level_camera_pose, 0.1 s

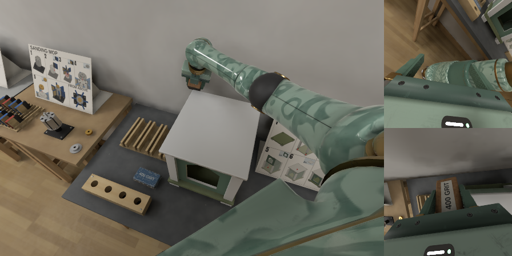R 15 512 657, -5 92 39, 97 14 -22, 51. L -351 731 -169, 23 62 75, 91 -40 5, 110. Base. Head -30 51. Camera 1618, 0 78 63, 100 0 0
R504628414495592539597514478051 L412683208523562575591460505110 B500500500 E500500

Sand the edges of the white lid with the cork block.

R507628412495592538596515478041
